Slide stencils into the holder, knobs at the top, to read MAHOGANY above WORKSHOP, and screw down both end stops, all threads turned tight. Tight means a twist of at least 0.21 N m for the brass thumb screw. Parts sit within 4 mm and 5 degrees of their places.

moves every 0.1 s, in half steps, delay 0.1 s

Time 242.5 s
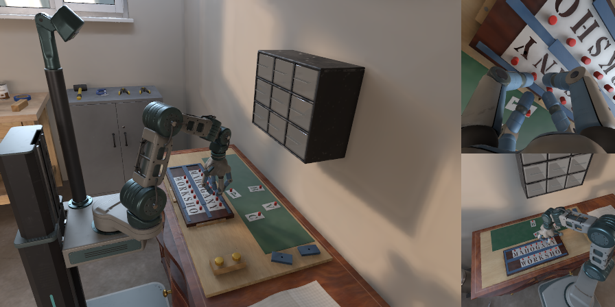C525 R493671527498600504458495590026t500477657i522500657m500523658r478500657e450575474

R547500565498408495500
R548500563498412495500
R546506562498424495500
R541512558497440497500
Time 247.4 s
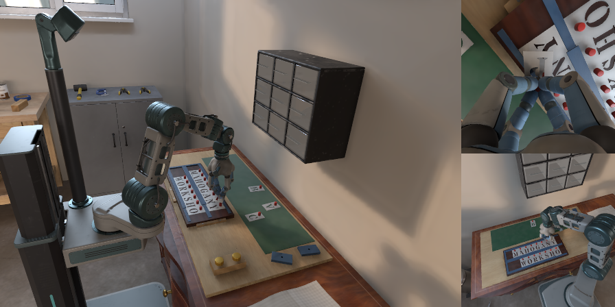C525 R496671523501600500448500586007t500487657i513500657m500513658r487500657e452576476

R484500470499538502500
R484500470500538500500
R483500467500538500500
R483500467500538500500
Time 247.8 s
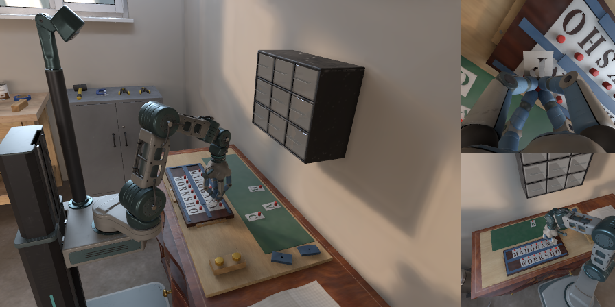C525 R492671517500600500474500597007t500487657i513500657m500513658r487500657e448574470

R483500467499538502500
R481500466499538502500
R482500465500538500500
R481498462500538500500
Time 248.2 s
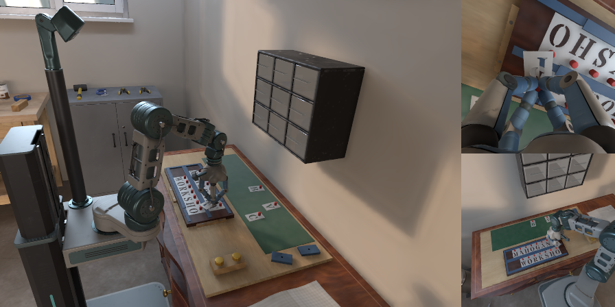C525 R489671510500600500502500600007t500487657i513500657m500513658r487500657e444573465

R480500459499538502500
R478502459499536502500
R478504459500534500500
R478508459500530500500
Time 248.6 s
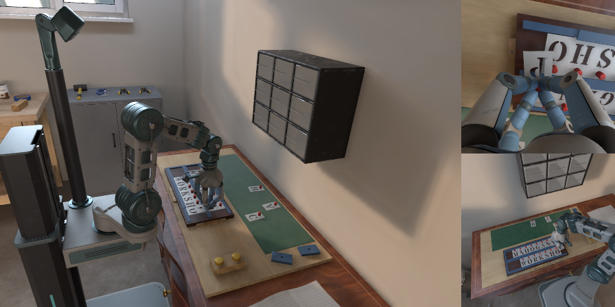C525 R484671501500600500529500596007t500487657i513500657m500513658r487500657e438572459

R484516470499518502500
R490522483499508502500
R497516492
R499506497
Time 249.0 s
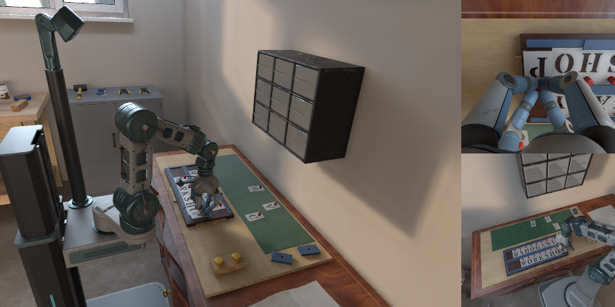C525 R481675496499600500541500591007t500487657i513500657m500513658r487500657e435572455

hold
hold
hold
R500506500502500496500
R500510500503498493500
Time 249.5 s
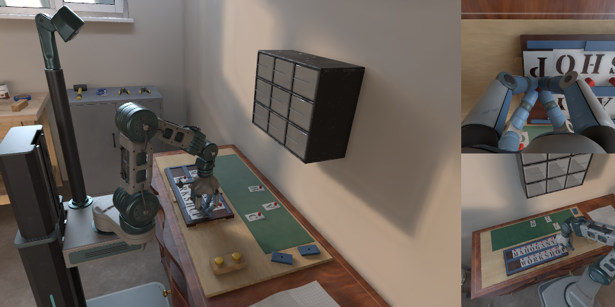C525 R481675496500600500541500591007t500487657i513500657m500513658r487500657e435572455

R498510499503498493500
R498508499
R496506498
R494504498
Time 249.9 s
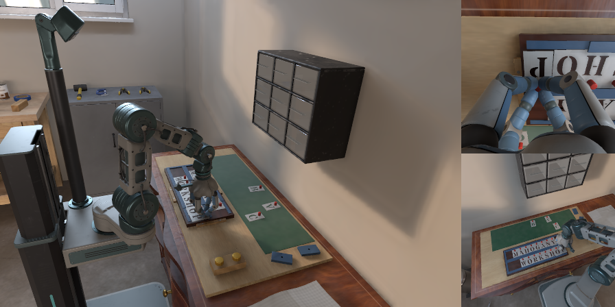C525 R481677496504600502540497592007t500487657i513500657m500513658r487500657e434572454

R496504498498500506500
R502506501496500509500
R501504507497500507500
R496502516
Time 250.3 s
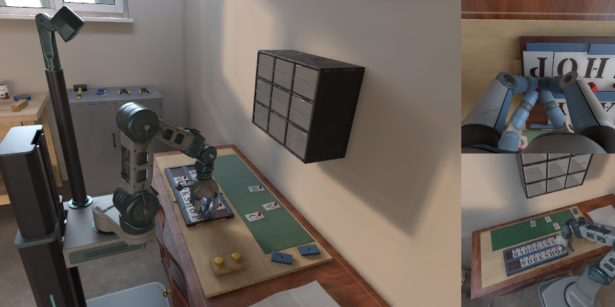C525 R481678495500600500540500592006t500487657i513500657m500512658r487500657e436572456

R490502528
R486502540
R485502541
R485502537
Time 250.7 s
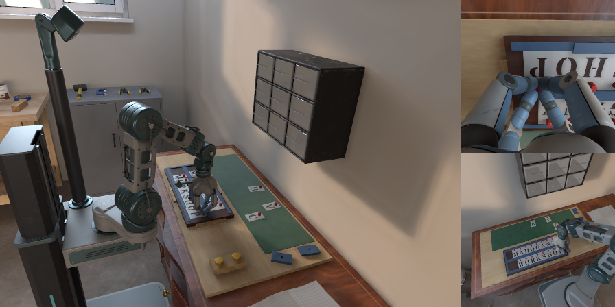C525 R479678502499600500540500592006t500487657i513500657m500512658r487500657e437572458

R489502526
R494502515t500506497i492500496m500490495r508500496
R498500506t500502499i497500499m500497499r503500499
Rt500499500i501500500m500501500r499500500
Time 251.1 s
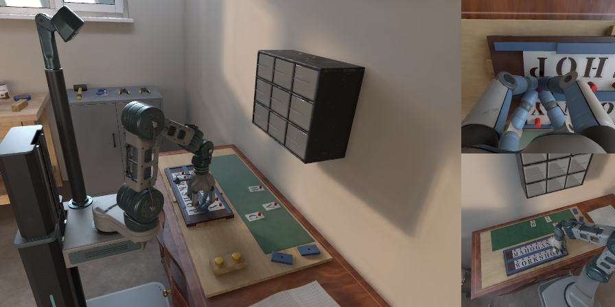C525 R477678506499600500540500592007t500487657i513500657m500513658r487500657e438572461

Rt500497500i503500500m500503500r497500500
R500500500t500495500i505500500m500505500r495500500
Rt500491500i510500500m500510499r490500500
Rt500493500i506500500m500511499r493500500
Rt500496500m500506499
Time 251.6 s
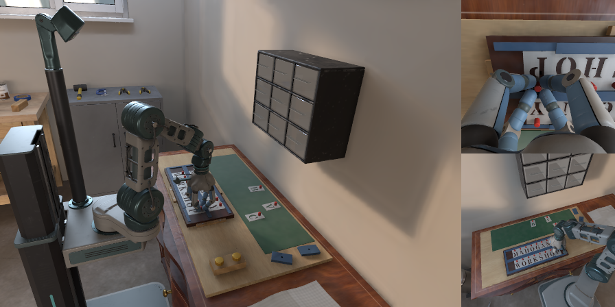C525 R477678506499600500540500592018t500481658i519500657m500518658r482500657e438572461

R502496501m500501500
R503480497
R510466491
R537464472500502500500
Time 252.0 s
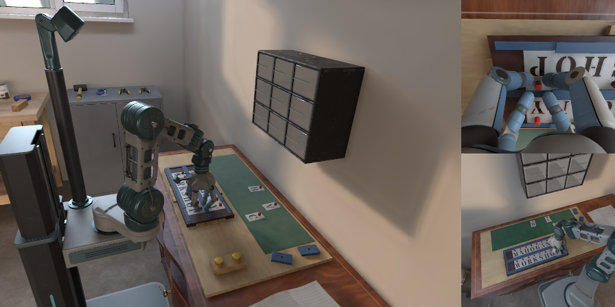C525 R477676506499600500540500592027t500477658i522500657m500523657r477500657e438572460

R566472449t500494500i507500500m500506500r494500500
R589486431501504498500t500482500i519500500m500518500r482500500
R598496424502504496500t500478500i523500500m500523500r477500500
R602500421500506496500
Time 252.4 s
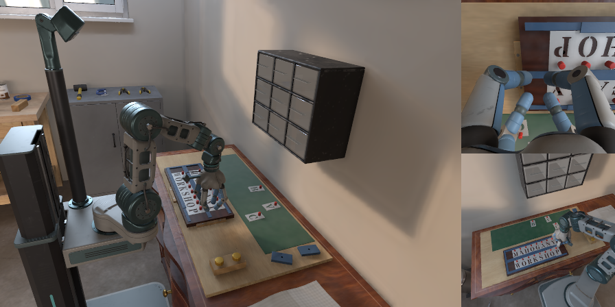C525 R489670496500600501541499591039t500470658i528500657m500528658r472500657e438572457

R604502420500506494500i510500500e545516490
R604502420500506494500r496500500
R603500419502506494500
R604500422502508494500
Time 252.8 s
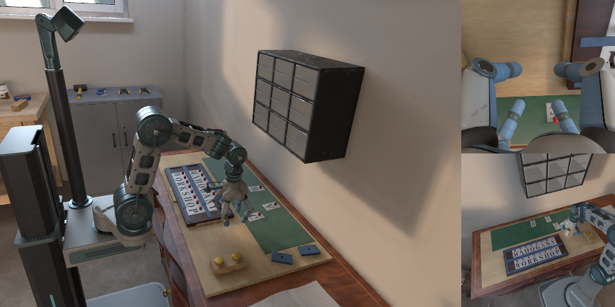C525 R511670479502600502545498589073t500454658i546500657m500546658r454500657e448575456

R603502419500508494500
R603502419500508494500
R606502422500506494500
R608500426500506494500
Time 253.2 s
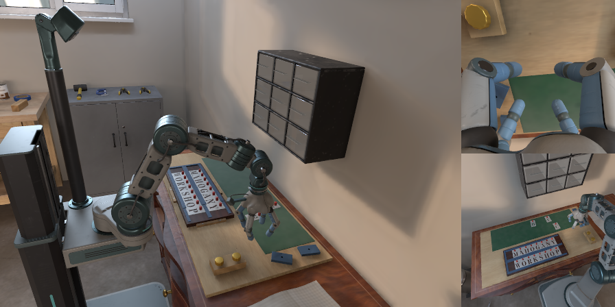C525 R532670462505600503550495587073t500454658i546500657m500546658r454500657e461580452

R611500435500506496500
R619502469502506496500
R623504505501506498500
R611508529
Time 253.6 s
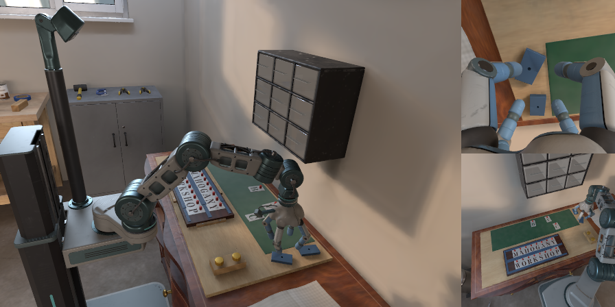C525 R555670449507600504553493584073t500454658i546500657m500546658r454500657e480592450

R593512536499502497500
R564520529499502497500
R535530519499502497500
R516524509
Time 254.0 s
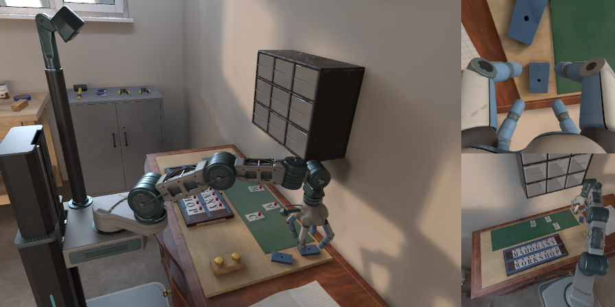C525 R574673454507600503555493583074t500454658i546500657m500547658r454500657e498610456

hold
hold
R501500503
hold
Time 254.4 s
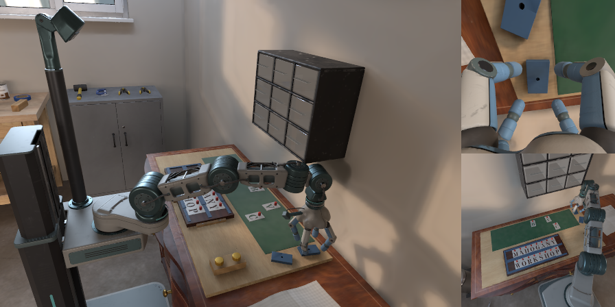C525 R576676455508600503555493583074t500454658i546500657m500547658r454500657e499613457

R500512500
R501530498
R501534498500502500500e500512494
R500526500
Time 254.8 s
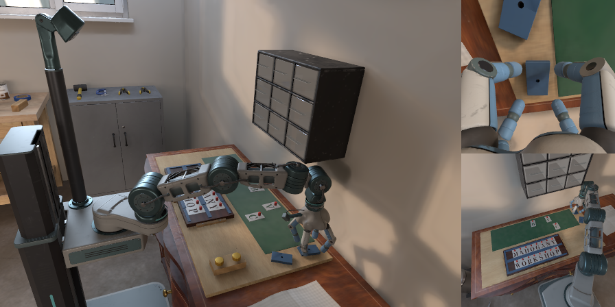C525 R576679455508600503555493583074t500454658i546500657m500547658r454500657e499613457

R500514500
hold
hold
Rt500503500i499500501m500497500r502500500
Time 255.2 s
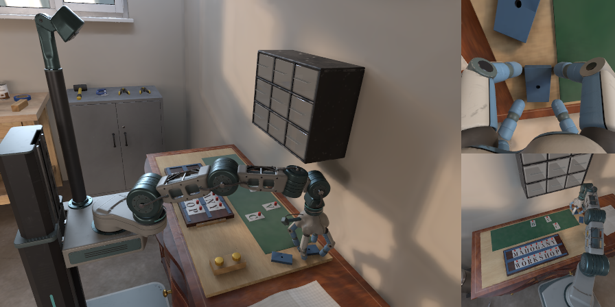C525 R576682455508600503556493583073t500454658i545500657m500547658r454500657e499615456

Rt500505500i496500501m500495500r505500500
Rt500505500m500495500
Rt500505500i496500500m500495500r505500500
Rt500505500i495500500m500495500r505500500
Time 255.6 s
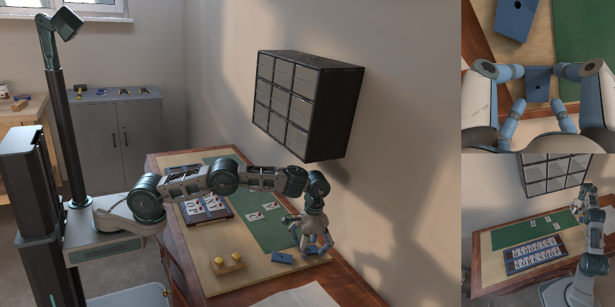C525 R576682455508600503556493583064t500459658i544500657m500542658r458500657e499615456

Rt500505500m500495500r505500500
Rt500506500m500495500r505500500
Rt500501500i495500500m500495500r504500500
Ri500500501m500495500r504500500
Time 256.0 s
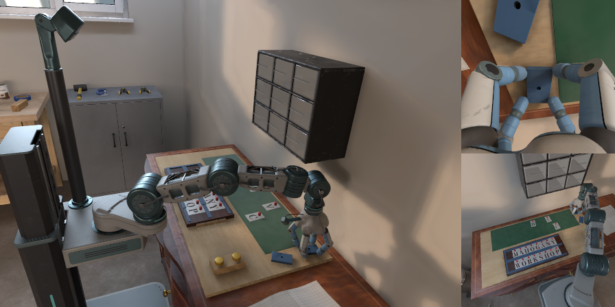C525 R576682455508600504556493583054t500464658i543500657m500537657r464500657e499615456

Ri499500500m500495500r504500500
Ri500500499m500495500r505500500
Rm500494500
R503506499r505500500
Ri501500501m500498500r505500500
Rm500499499r506500500
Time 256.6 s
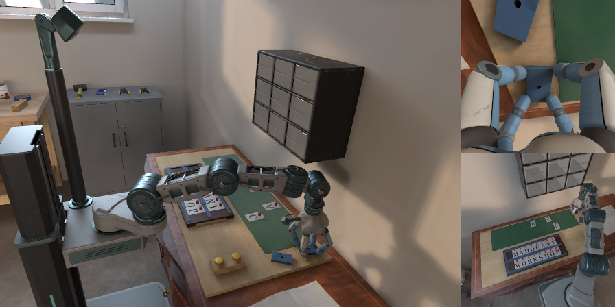C525 R576682455509600503556492583051t500463658i544500657m500533658r467500658e499614456

Rr507500500
Rr507500499
Rr508500499
Rr509500499
Rt500503499i496500499m500495498r507500497
Rt500512496i482500495m500481493r520500491
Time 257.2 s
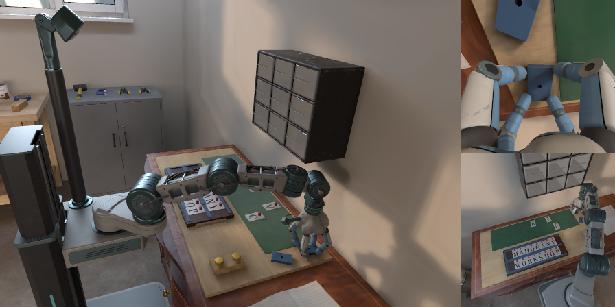C525 R576681455509600503556492583053t500463658i545500658m500535658r470500659e499614456

Rt500520492i469500489m500469486r532500483
Rt500521491i464500485m500463481r538500478
Ri469500487
Rt500516493
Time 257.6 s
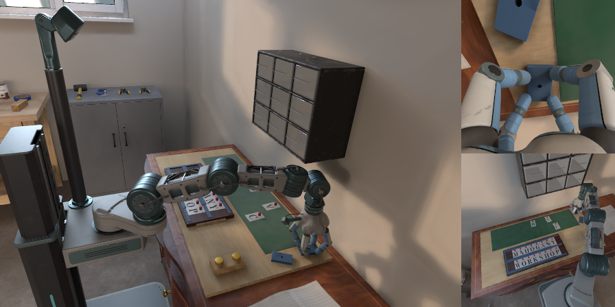C525 R576681455509600503556493583044t500471655i537500656m500534658r470500659e499614456

hold
hold
R498490499
R496468498
R482440492
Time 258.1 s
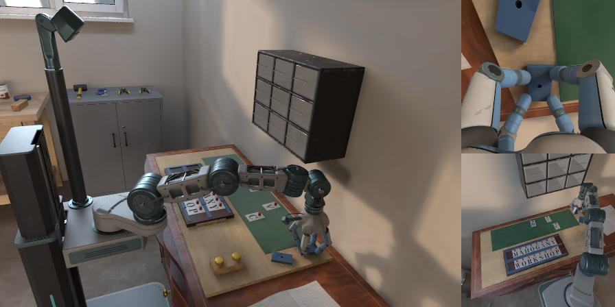C525 R576680455508600503556493583044t500471655i537500656m500534658r470500659e499614457

R460430486500498500500
R429448473500496500500
R403478467500496500500
R388494482500494500500e398420464
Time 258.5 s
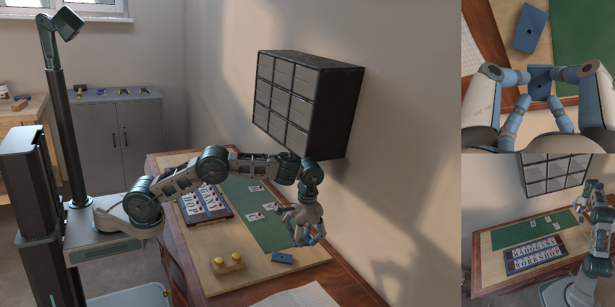C525 R566669451508600503554493584044t500471655i537500656m500534658r470500659e491602453

R387498512499494502500
R398500547500494504500
R408500570500494506500
R414502582498492506500
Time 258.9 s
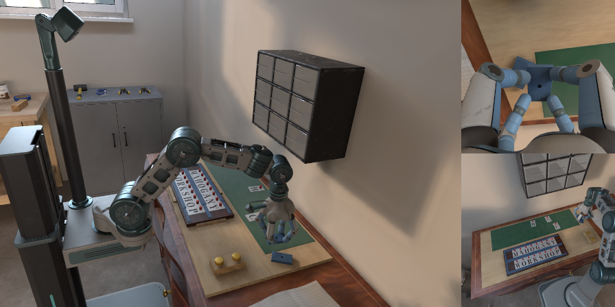C525 R544668455508600503551493586044t500471655i537500656m500534658r470500659e470587449

R416500584498492506500
R416498582500494506500
R416500582500494506500
R416500582500492506500
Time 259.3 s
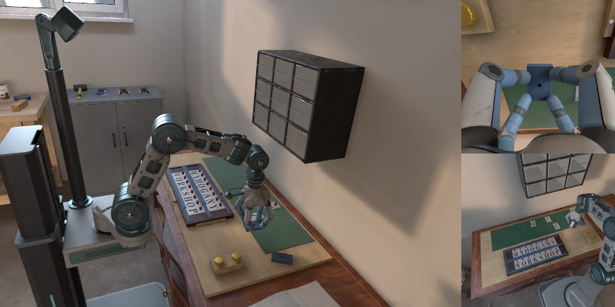C525 R526668472505600502547496588045t500471655i536500656m500534658r470500659e458579455

R416500582497492507500
R417500580498494506500
R419502581500494506500
R424506575
